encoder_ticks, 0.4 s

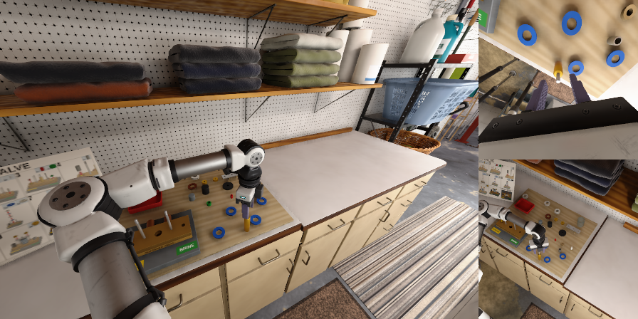R joints -30 107 81 116 70 90 47, 601 -215 122, -1 0 -100, 72 -70 0, 44. Torso joints 675. Base. Camera 253 -35 557, 79 -33 -51, -39 -92 0
1703,3267,2970,3372,2849,3074,2581,44,675,0,0,2048

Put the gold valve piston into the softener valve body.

1706,3234,3028,3397,2906,3032,2568,44,675,0,0,2048
